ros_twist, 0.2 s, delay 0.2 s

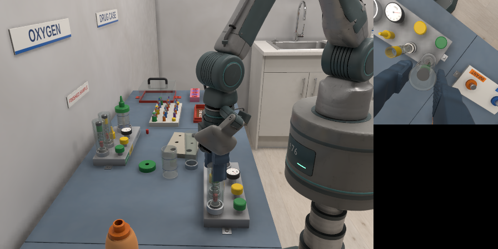R 506 184 154, -2 0 -100, -1 100 0, 42. Base. Camera 722 763 549, -22 -89 -40, -97 24 -2

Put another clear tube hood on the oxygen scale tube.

twist: {linear: {x: 0.033, y: -0.029, z: 0.000}, angular: {x: 0.04, y: 0.00, z: -2.10}}
gripper: {position: 0.038}
cmd_vel: {linear: {x: 0.000, y: 0.000}, angular: {z: 0.00}}
